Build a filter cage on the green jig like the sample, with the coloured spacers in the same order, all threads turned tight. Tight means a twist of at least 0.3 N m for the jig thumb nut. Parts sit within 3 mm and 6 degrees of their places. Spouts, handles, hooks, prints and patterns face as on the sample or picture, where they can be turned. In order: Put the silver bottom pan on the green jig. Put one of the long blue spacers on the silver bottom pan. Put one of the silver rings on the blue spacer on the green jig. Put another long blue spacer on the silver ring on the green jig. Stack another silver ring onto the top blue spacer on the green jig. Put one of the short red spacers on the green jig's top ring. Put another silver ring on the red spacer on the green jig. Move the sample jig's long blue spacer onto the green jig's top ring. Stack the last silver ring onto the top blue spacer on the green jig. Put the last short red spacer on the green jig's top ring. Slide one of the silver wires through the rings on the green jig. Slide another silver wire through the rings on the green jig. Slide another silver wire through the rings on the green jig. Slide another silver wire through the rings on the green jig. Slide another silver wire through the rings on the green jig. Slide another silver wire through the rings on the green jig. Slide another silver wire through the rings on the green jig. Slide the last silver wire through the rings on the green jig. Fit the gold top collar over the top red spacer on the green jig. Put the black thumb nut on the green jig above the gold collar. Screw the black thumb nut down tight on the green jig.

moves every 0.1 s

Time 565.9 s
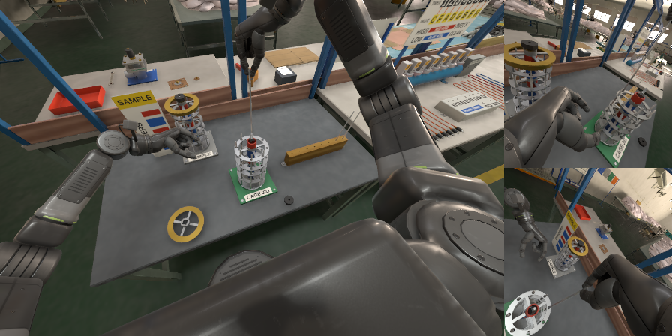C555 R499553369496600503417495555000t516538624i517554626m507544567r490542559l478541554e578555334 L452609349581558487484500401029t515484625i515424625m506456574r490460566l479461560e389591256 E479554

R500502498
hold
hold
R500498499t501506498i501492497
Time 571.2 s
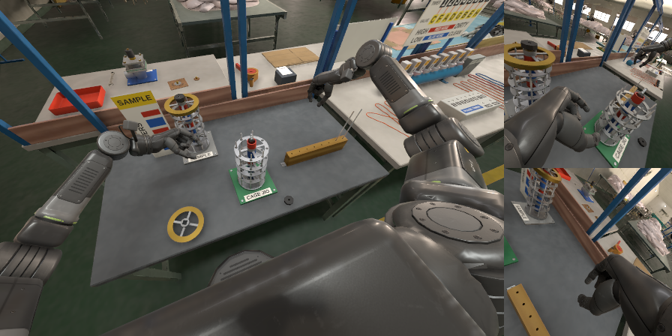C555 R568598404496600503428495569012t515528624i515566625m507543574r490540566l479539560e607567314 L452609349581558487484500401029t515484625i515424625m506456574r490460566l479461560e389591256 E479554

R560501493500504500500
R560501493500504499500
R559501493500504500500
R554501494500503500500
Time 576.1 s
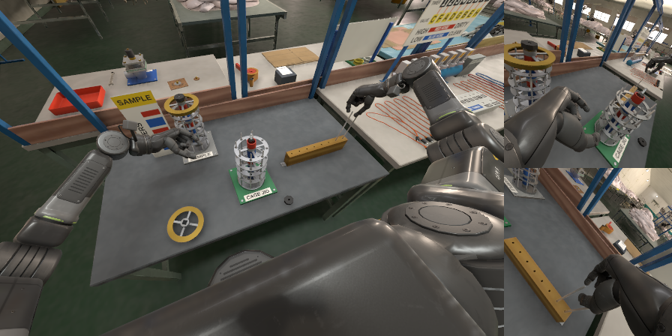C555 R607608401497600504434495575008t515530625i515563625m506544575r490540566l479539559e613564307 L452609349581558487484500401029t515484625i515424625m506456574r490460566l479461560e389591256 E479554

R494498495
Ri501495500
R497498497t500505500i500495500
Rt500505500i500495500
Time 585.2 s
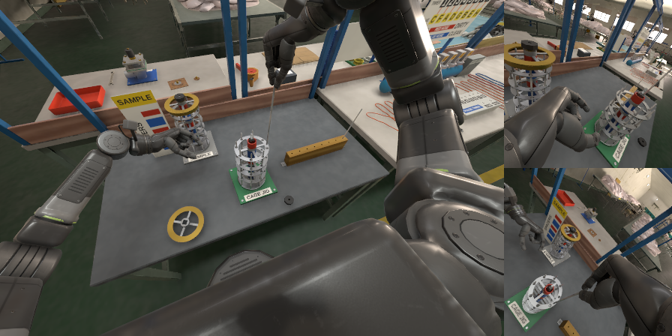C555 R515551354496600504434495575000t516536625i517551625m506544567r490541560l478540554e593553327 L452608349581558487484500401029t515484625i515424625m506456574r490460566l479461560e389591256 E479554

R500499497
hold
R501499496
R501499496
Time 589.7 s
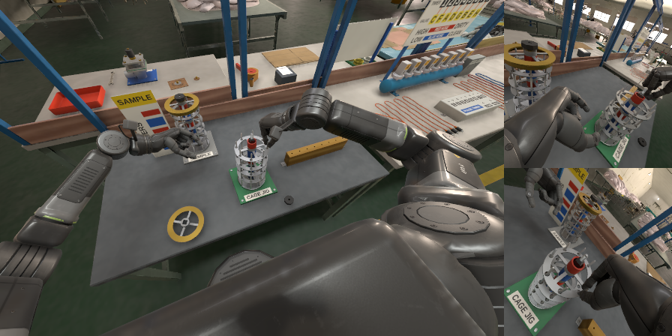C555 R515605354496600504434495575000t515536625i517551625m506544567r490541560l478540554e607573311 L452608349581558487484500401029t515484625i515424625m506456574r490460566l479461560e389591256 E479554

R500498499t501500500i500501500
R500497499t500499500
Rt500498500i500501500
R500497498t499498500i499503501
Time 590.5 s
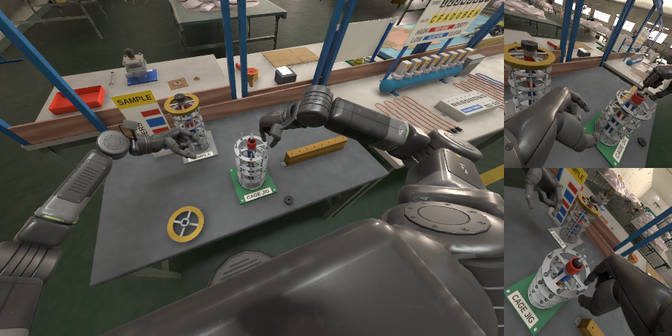C555 R515603354496600504434495575013t515526624i515564626m506544571r490541562l478540556e607572312 L452608349581558487484500401029t515484625i515424625m506456574r490460566l479461560e389591256 E479554

R509482503500501500500t500499500i499503499r500499503l500500502
R520479509500502500500t500503500m500500502
R530482514500503500500i500499500r500500502
R542486519500504500500r500500502l501500501
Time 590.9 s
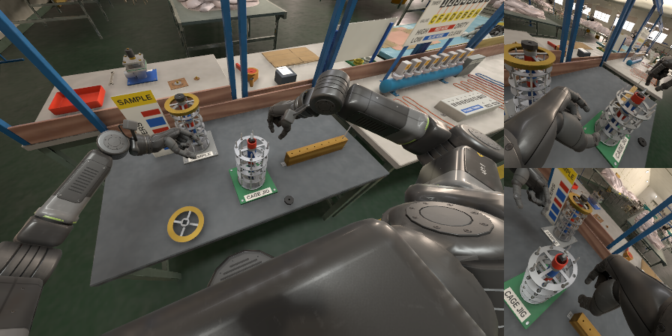C555 R524596358497600504436495577012t515528624i515566626m506544574r490540565l478540558e611567309 L452608349581558487484500401029t515484625i515424625m506456574r490460566l479461560e389591256 E479554

R549490522500504500500
R553492524501504500500l501500501
R553492524501505500500
R552492524500505500500l500499501
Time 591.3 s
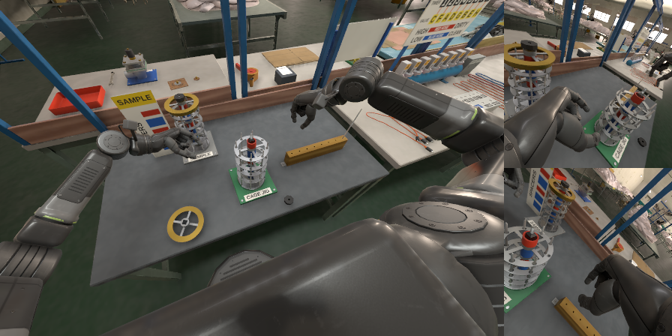C555 R544594368497600505441494581011t515528624i515566626m506544574r490540566l479540559e621557299 L452608349581558487484500401029t515484625i515424625m506456574r490460566l479461560e389591256 E479554

R552492525500505500500
R552492525500505500500
R553492525500505499500
R552494524500504499500
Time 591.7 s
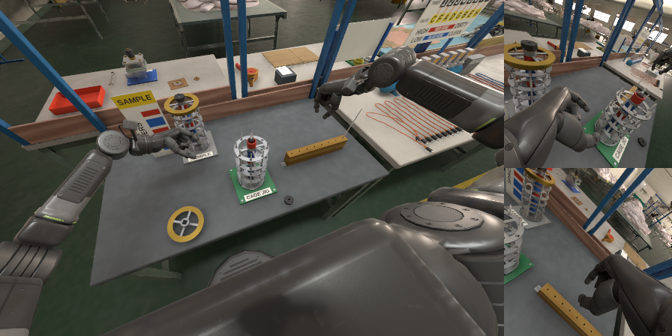C555 R565591378497600504446495584011t515528624i515566626m506544574r490540566l478539559e624550293 L452608349581558487485500401029t515484625i515424625m506456574r490460566l479461560e389591256 E479554

R552496524500504499500
R551501524501504500500
R551505524501504500500
R552508524500503500500
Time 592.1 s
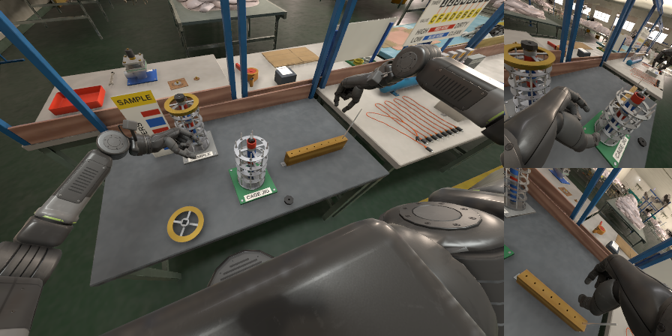C555 R586592388497600505451494587011t515528624i515566626m506544574r490540566l478539559e625549292 L452608349581558487485500401029t515484625i515424625m506456574r490460566l479461560e389591256 E479554

R551510524500503499500
R551511525500503499500
R551511524501503499500e489517519
R546510522501503500500e487514521
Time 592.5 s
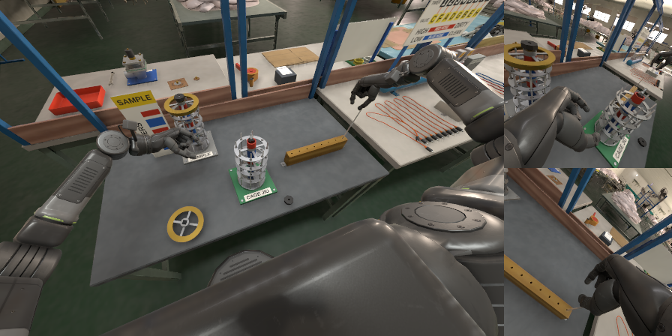C555 R606597398497600505454494589011t515528624i515566626m506544574r490540566l478539559e622555297 L452608349581558487485500401029t515484625i515424625m506456574r490460566l479461560e389591256 E479554

R540509519
R529506513500502499500
R518504508
R508500503
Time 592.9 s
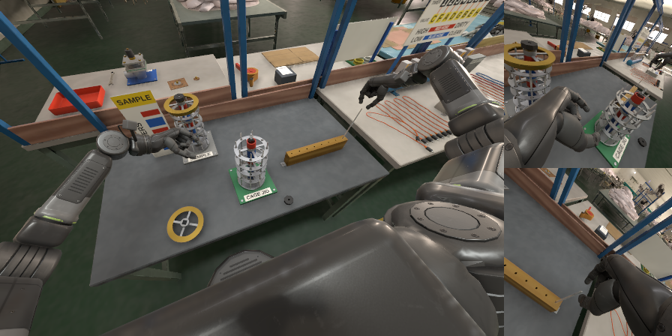C555 R617600403497600505456495590011t515528624i515566626m506544574r490540566l478539559e616559304 L452608349581558487485500401029t515484625i515424625m506456574r490460566l479461560e388591256 E479554

hold
hold
hold
hold
R499507501t500502500i500496500
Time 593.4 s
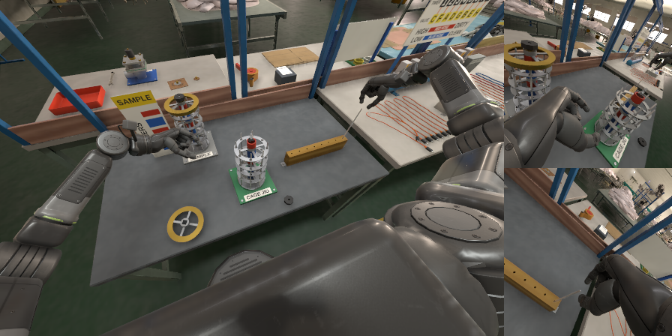C555 R617600403498600505456495590011t515528624i515565626m506544574r490540566l478539559e616559305 L452608349581558487485500401029t515484625i515424625m506456574r490460566l479461560e389591256 E479554

R499514503t500504500i500494500
R499518502
R499515500t500504500i501494500
R499511499t500504500i501494500
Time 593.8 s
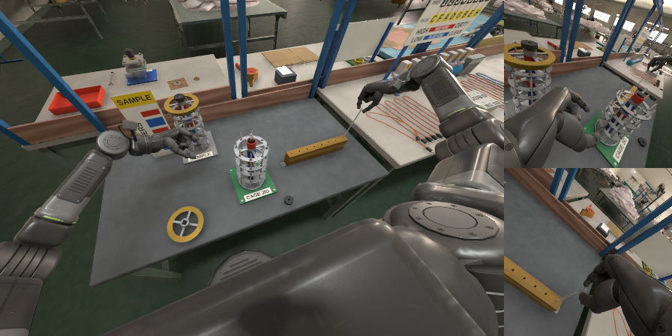C555 R617607404498600505456495590003t515533624i516559626m506544574r490540566l478539559e615561306 L452609349581558487485500401029t515484625i515424625m506456574r490460566l479461560e389591256 E479554

R499507499i501494500
Rt500504500i501494499
Rt500504500i500495499
Rt500504500
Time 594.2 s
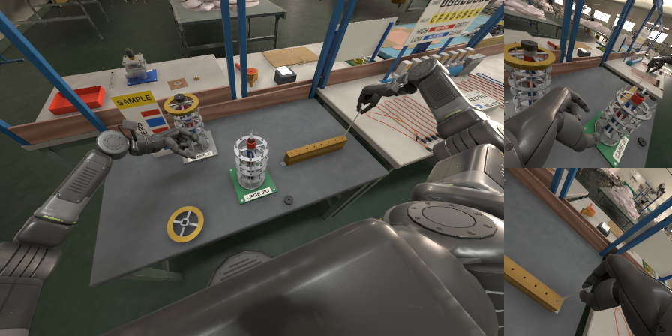C555 R617608405498600505456495590000t515536625i516553626m506544574r490540566l478539559e614562306 L452608349581558487484500401029t515484625i515424625m506456574r490460566l479461560e389591256 E479554

Rt500502499i500497499r500501499
Rt501504498i501494498m500500497r500500497l501501498
hold
Rt501506498i501493498m500500497r500500497l501500497
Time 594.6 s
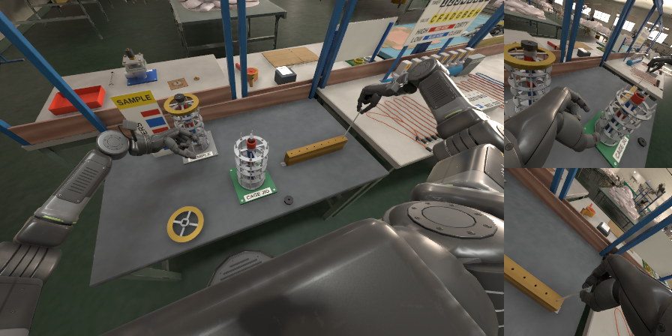C555 R617608405498600505456495590000t515536624i517552625m506544571r490540564l479540558e614562306 L452608349581558487485500401029t515484625i515424625m506456574r490460566l479461560e389591256 E479554

Ri501494498m500500497r500500497l500500498
R499496498m500500497r500500497l500500498
R499493498m500500497l500500498
R499490499
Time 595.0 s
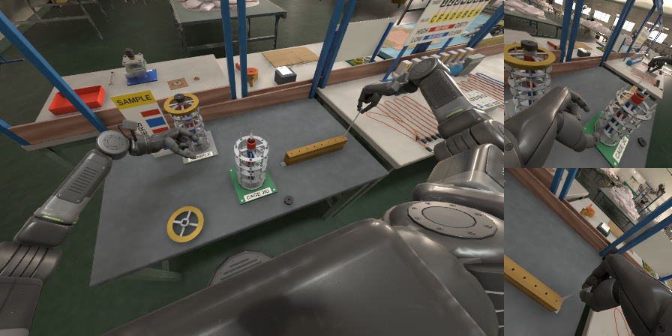C555 R617607404498600505456495590000t515536624i517552625m506544568r490540561l479540555e614562306 L452608349581558487484500401029t515484625i515424625m506456574r490460566l479461560e389591256 E479554

R499485499m500500498r500501498l500501498
R498479499
R497472499
R496466499
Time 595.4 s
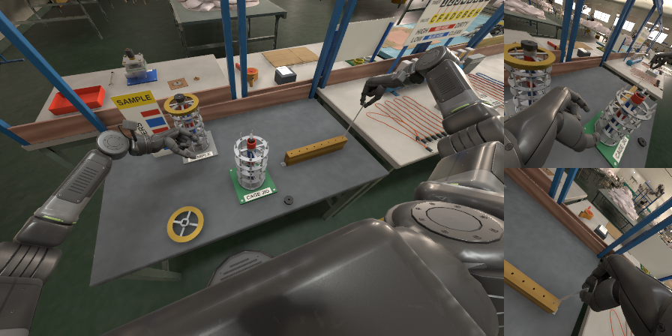C555 R616599405498600505456495590000t515536624i517552625m506544566r490541559l478541553e615560307 L452608349581558487484500401029t515484625i515424625m506456574r490460566l479461560e389591256 E479554

R494462498
R491459497500499500500
R486459494
R480459492500499500500
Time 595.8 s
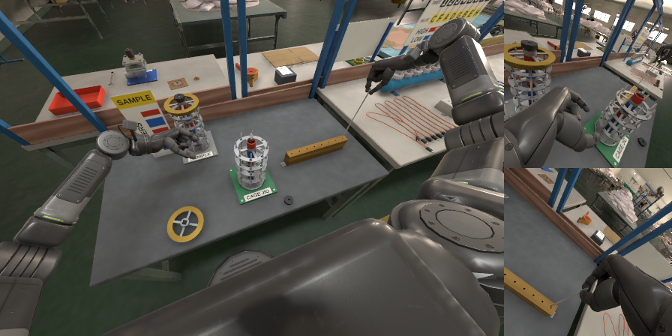C555 R612584404498600505455495589000t515536624i517552625m506544566r490541559l478541553e615556307 L452608349581558487484500401029t515484625i515424625m506456574r490460566l479461560e389591256 E479554

R474462489500498500500
R468464486500497500500
R462468484500497500500
R457471482500497500500
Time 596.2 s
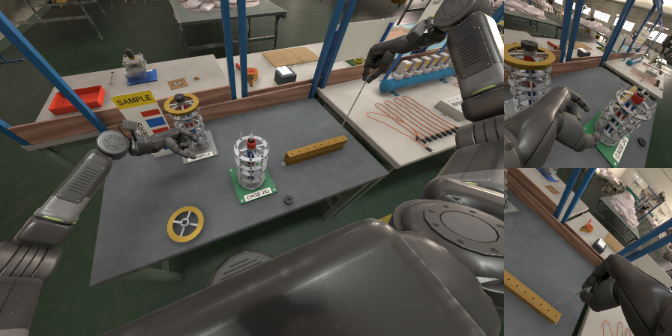C555 R599571399498600505452495588000t515536624i517552625m506544566r490541559l478541553e616553306 L452608349581558487484500401029t515484625i515424625m506456574r490460566l479461560e389591256 E479554

R453473480500497500500e504494495
R451474479500496501500e502494498
R448475478500496501500
R448476478500496500500
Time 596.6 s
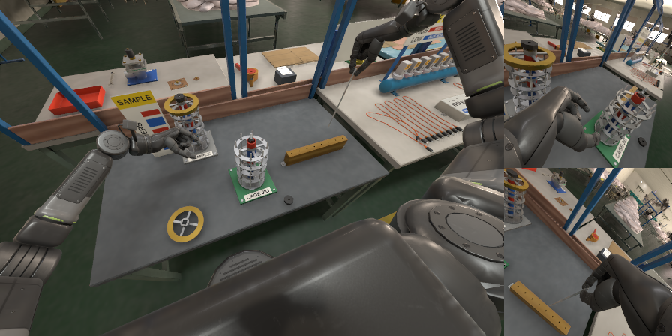C555 R580561391498600505448494585000t515536624i517552625m506544566r490541559l478541553e617551305 L452608349581558487484500401029t515484625i515424625m506456574r490460566l479461560e389591256 E479554

R447476478500496500500
R447476478500496501500
R448476478499496501500
R448476478499496500500
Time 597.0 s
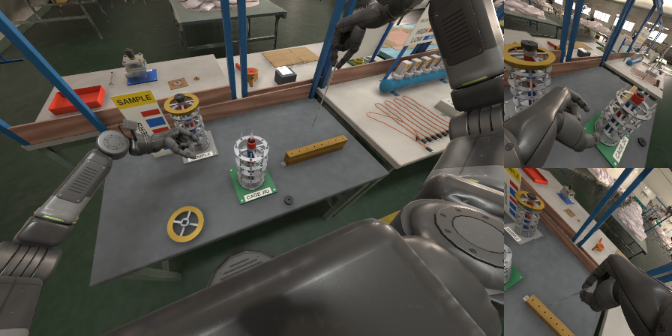C555 R560552383497600504444495582000t515536624i517552625m506544566r490541559l478541553e613551310 L452608349581558487484500401029t515484625i515424625m506456574r490460566l479461560e389591256 E479554

R448477478500496500500
R448479478500496500500
R449481478500496500500e476493522
R450484479500496500500e475492521
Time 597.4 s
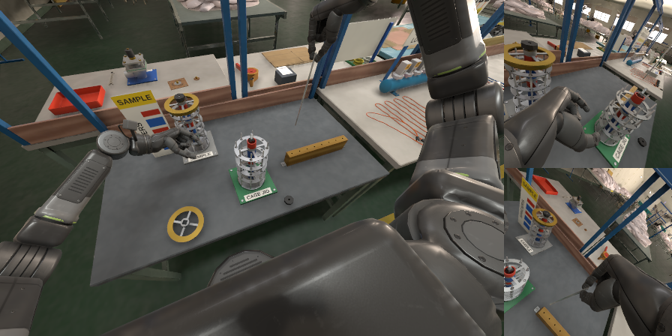C555 R540545375497600504439495579000t515536624i517552625m506544566r490541559l478541553e604550319 L452609349581558487484500401029t515484625i515424625m506456574r490460566l479461560e389591256 E479554

R452488479500497500500e476494519
R454492480500497500500e477495517
R458497482500497500500e476496516
R462501484500497501500
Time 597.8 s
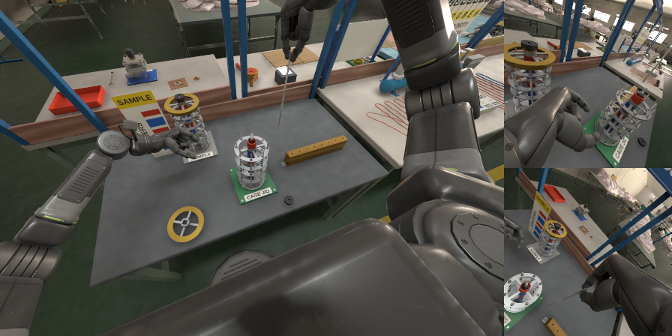C555 R523543368497600504436495577000t515536624i517552625m506544566r490541559l478541553e595548326 L452609349581558487484500401029t515484625i515424625m506456574r490460566l479461560e389591256 E479554

R467506486
R474509488500498501500
R480511491
R486512493500499500500
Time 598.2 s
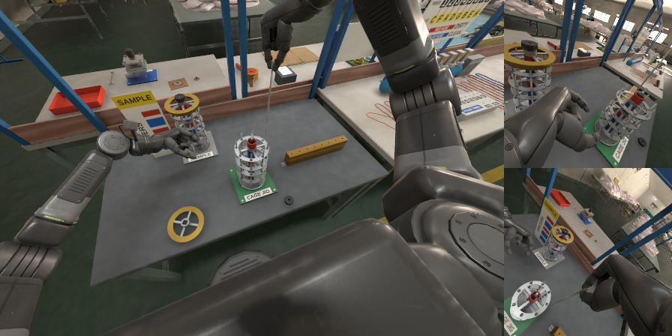C555 R513547364496600504434494575000t515536624i517552625m506544566r490541559l478541553e590549329 L452609349581558487484500401029t515484625i515424625m506456574r490460566l479461560e389591256 E479554

R490511495
R495508497
R497506497
R499503498
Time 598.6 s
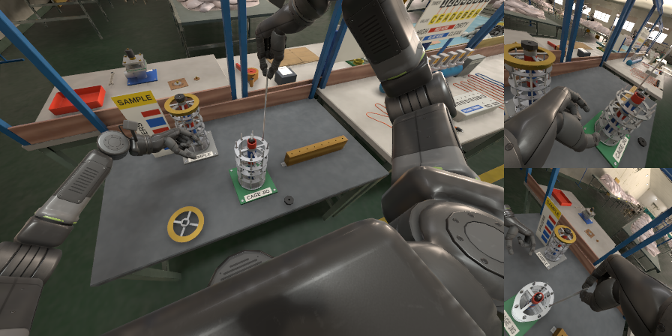C555 R511551363496600504434494575000t515536624i517552625m506544566r490541559l478541553e589551329 L452609349581558487484500401029t515484625i515424625m506456574r490460566l479461560e389591256 E479554

hold
R500500499
hold
hold
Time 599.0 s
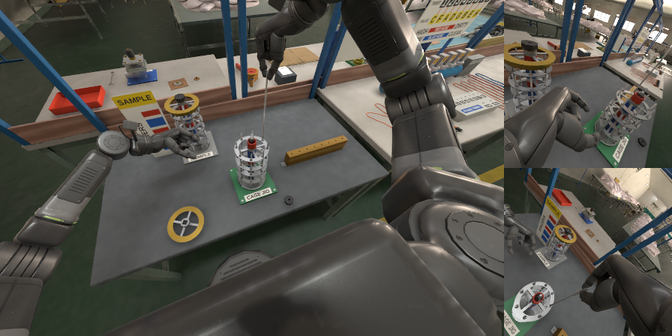C555 R511551363496600504434494575000t515536624i517552625m506544566r490541559l478541553e589551329 L452609349581558487484500401029t515484625i515424625m506456574r490460566l479461560e389591256 E479554

hold
hold
hold
hold
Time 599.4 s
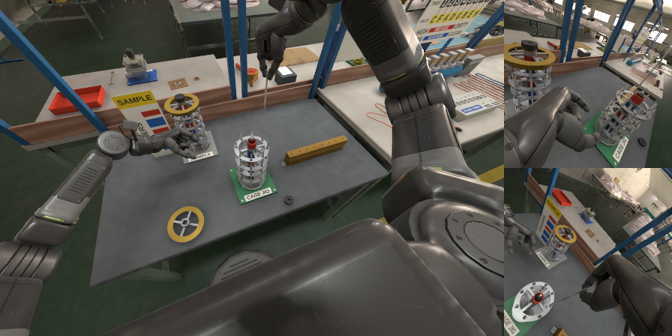C555 R511551363496600504434494575000t515536624i517552625m506544566r490541559l478541553e589551329 L452609349581558487484500401029t515484625i515424625m506456574r490460566l479461560e389591256 E479554

R500499499
R501499500
R501499501
R501499501
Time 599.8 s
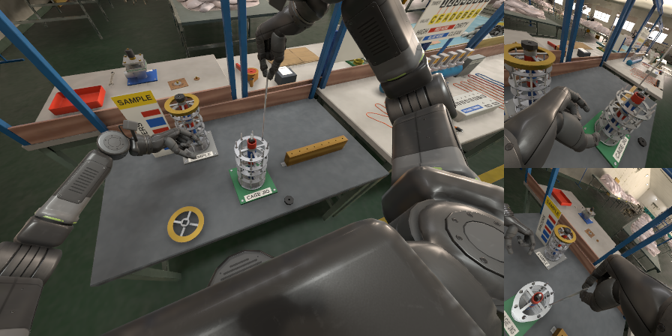C555 R511551364496600504434494575000t515536624i517552625m506544566r490541559l478541553e590551329 L452609349581558487484500401029t515484625i515424625m506456574r490460566l479461560e389591256 E479554

R500499501
R500500501
R500502500
R500503499
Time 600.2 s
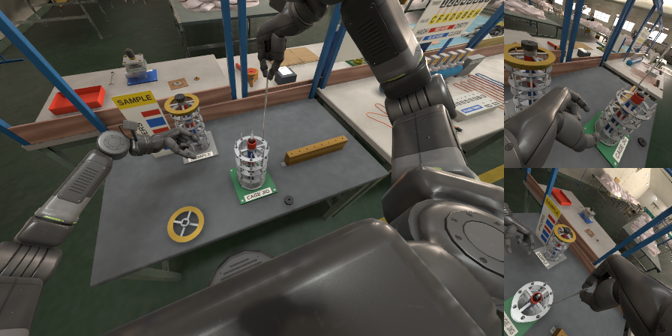C555 R511552365496600504434495575000t515536624i517552625m506544566r490541559l478541553e590552329 L452609349581558487484500401029t515484625i515424625m506456574r490460566l479461560e389591256 E479554

R500504498
R500503498
R500502499
hold
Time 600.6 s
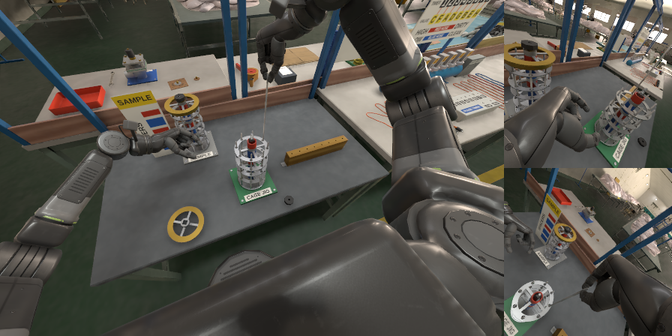C555 R511554365496600504434494575000t515536624i517552625m506544566r490541559l478541553e590553329 L452609349581558487484500401029t515484625i515424625m506456574r490460566l479461560e389591256 E479554

hold
hold
R499502497
R499507496
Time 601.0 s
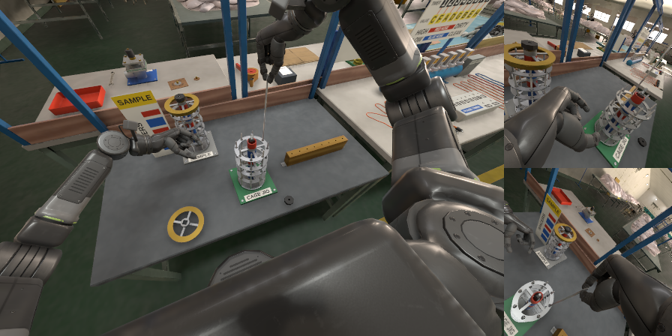C555 R511554364496600504434494575000t515536624i517552625m506544566r490541559l478541553e590553329 L452609349581558487484500401029t515484625i515424625m506456574r490460566l479461560e389591256 E479554

R500515496
R501522496
R500530497
R500535498
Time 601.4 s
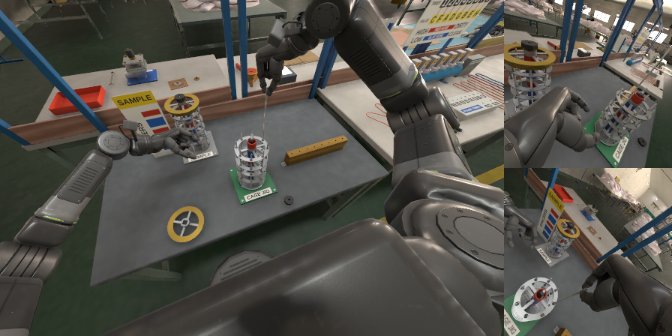C555 R511564364496600504435494575000t515536624i517552625m506544566r490541559l478541553e593557327 L452609349581558487484500401029t515484625i515424625m506456574r490460566l479461560e389591256 E479554

R500537499
R500538499
R500538498
R500538498
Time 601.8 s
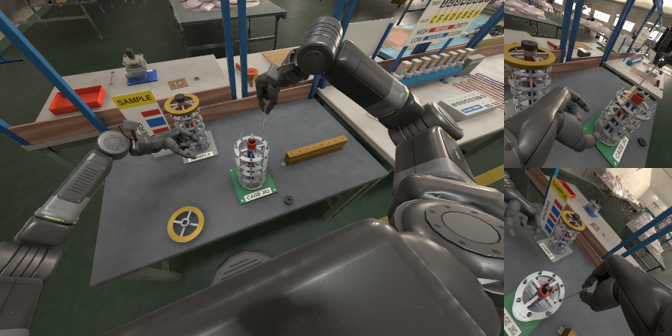C555 R511580364496600504434495575000t515536624i517552625m506544566r490541559l478541553e597563323 L452609349581558487484500401029t515484625i515424625m506456574r490460566l479461560e389591256 E479554

R500538499
R499538499e508510491
R500537499
R500536498
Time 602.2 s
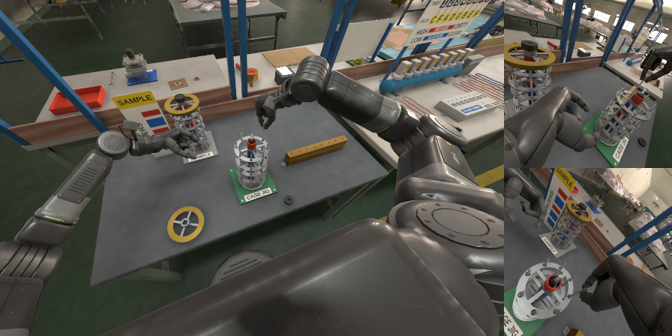C555 R511595364496600504434495575000t515536624i517552625m506544566r490541559l478541553e601568319 L452609349581558487484500401029t515484625i515424625m506456574r490460566l479461560e389591256 E479554

R500532498
R500527499
R500517499
R500510499
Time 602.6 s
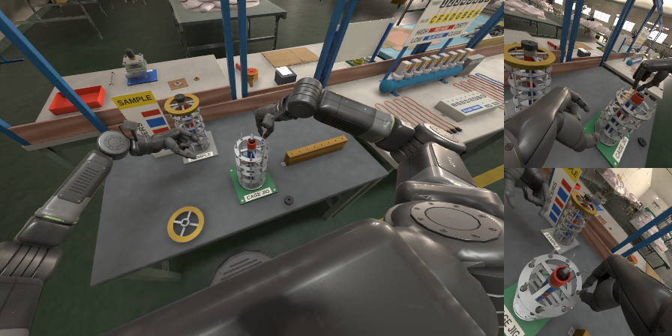C555 R511605364496600504434494575000t515536624i517552625m506544566r490541559l478541553e602572317 L452609349581558487484500401029t515484625i515424625m506456574r490460566l479461560e389591256 E479554

hold
Rt500507499r500501500
hold
hold
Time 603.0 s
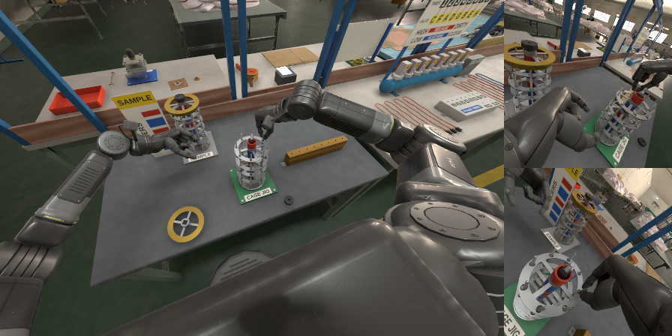C555 R511606364496600504434495575000t515536625i517552625m506544566r490541559l478541553e602572316 L452609349581558487484500401029t515484625i515424625m506456574r490460566l479461560e389591256 E479554

hold
Rt500503499i500497499 L499502496501502500500t500505500i500495500
R499498499t500499500i500499500 L497506492501504501500
R499497499i500501500 L495513485502507503500t500504500
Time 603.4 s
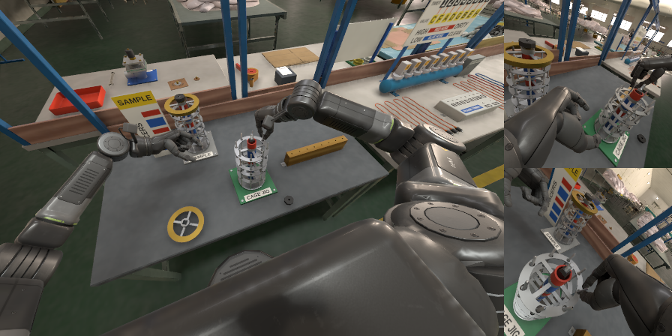C555 R511605364496600504434494575000t514535625i516553626m506544566r490541559l478541553e602572316 L451611347580559485481501402035t515487625i515419625m506456574r490460566l479461560e389592256 E479554

Rt500498500i500501500 L492519478503510505500
R500497499t500498500i500502500 L491525472505513507500
R500497498t500497500i499503500 L489529468505515508500
R500495499t501492500i499510500m500500502r500500502l500500502 L489530466505516508500
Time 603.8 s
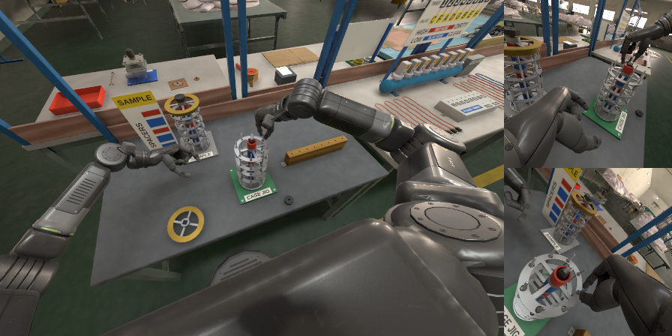C555 R511605364496600504434494575002t514533625i516555626m506544566r490541559l478541553e602572317 L447621336570567475464504407036t515488625i515419625m506456574r490460566l479461560e388594251 E479554

R500493499t501494500i499510500m500498504r500500503l501498503 L489530466505517508500
R501484500t500497500i499509500m500498504r500500504 L490530467505517508500
R504473500m500499504l500499504 L489531467505517508500
R510462503r500500502 L490531466505516508500
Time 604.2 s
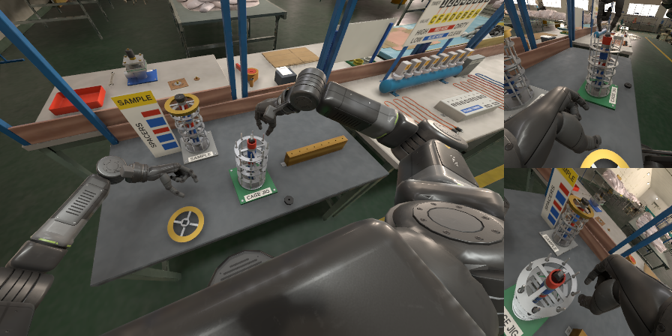C555 R512597364496600504434494575010t515528625i515565626m506542571r490541563l479539558e602570317 L443634323556576466443505418036t515488625i515419625m506456574r490460566l479461560e387596246 E479554

R517458505m500500502r500500502l500500502 L489531465505516508500
R528463509m500501502l501500501 L490531465504516508500
R537471513r500499501 L491530466504516508500e495500489
R547483517r500499501 L491528469504515508500
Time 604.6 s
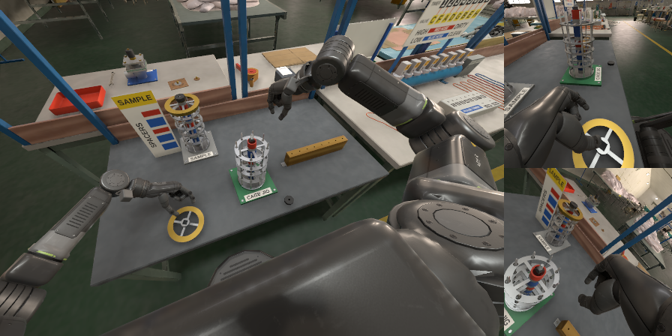C555 R524584369496600504434494575011t514528625i515566626m506543573r490541565l479539559e607563315 L438647310539583461427502432036t515488625i515419625m506456574r490460566l479461560e385597240 E479554

R552492519 L492524474504513507500
R551499518 L494517481503509504500
R544501516 L496511487502506503500
R531502511 L498505493
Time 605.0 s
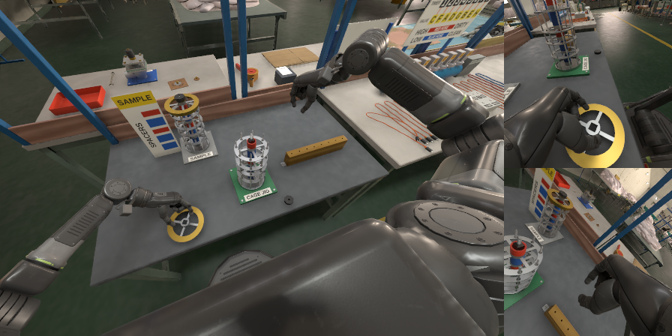C555 R541584375496600504434494575011t514528625i515566626m506543574r490540566l479539559e615558306 L436653304530587460420501441036t515488625i515419625m506456574r490460566l479461560e384597237 E479554

R519502507t501500500
R508501503
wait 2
R499499499
hold
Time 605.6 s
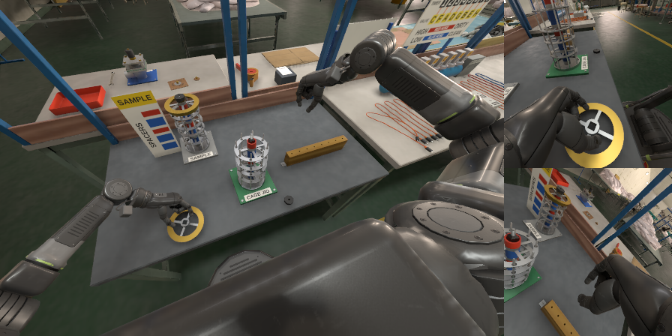C555 R546585377496600504434494575011t515528625i515566626m506543574r490540566l479539559e617557304 L436654303529587460419500441036t515488625i515419625m506456574r490460566l479461560e384597237 E479554

hold
hold
L500499500
R498499500
L500500500
R499499499
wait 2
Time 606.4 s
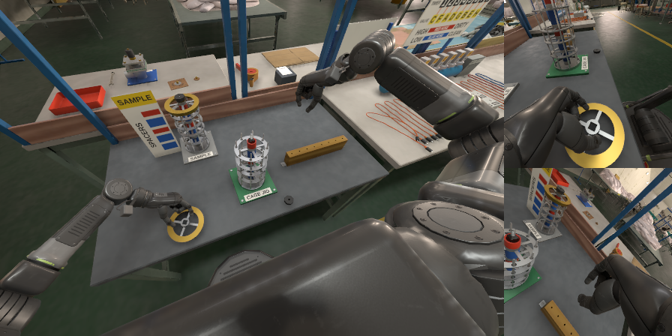C555 R546585377496600504434494575011t515528625i515566626m506543574r490540566l479539559e617557304 L436654303529587460419500441036t515488625i515419625m506456574r490460566l479461560e384597237 E479554

L500505499t500494500i500505500
L500510499
L500515499t500494500i500505500
L499515499t500496500i500504500
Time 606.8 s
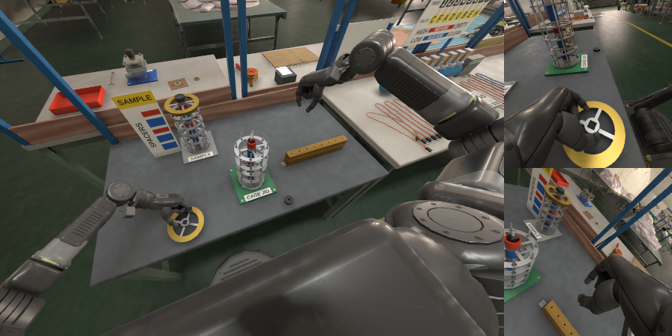C555 R546585377496600504434494575011t515528625i515566626m506543574r490540566l479539559e617557304 L436657303529587460419500441028t515483625i515423625m506456574r490460566l479461560e385599237 E479554

L499513499t500496500i500504500
L499510499t500496500i500504500
L500506499t500496500i500504500
L500504499t500495500i500504500
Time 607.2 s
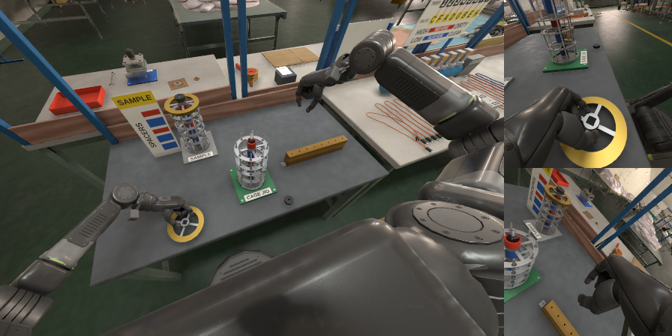C555 R546585377496600504434494575011t515528625i515566626m506543574r490540566l479539559e617557304 L436662303529587460419500441022t515478625i515428625m506456574r490460566l479461560e387600238 E479554

Lt500495500i500504500
Lt500495499i500504500
Lt500499499i499500500
Lt500492498i500507499m500500499r500500499l500500499
Lt501485496i502514496m500500497r500500497l500500497
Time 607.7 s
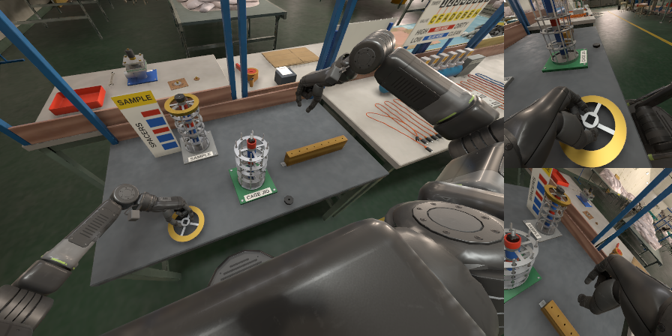C555 R546585377496600504434494575011t515528625i515566626m506543574r490540566l479539559e617557304 L436662303529587460419500441016t515475624i515430625m506456574r490460565l479461559e387600238 E479554

Lt502480494i503520494
Lt502481495m500500497r500500497l501500497
Lt502481495m500500497r500500497l501499497
Lm500500497
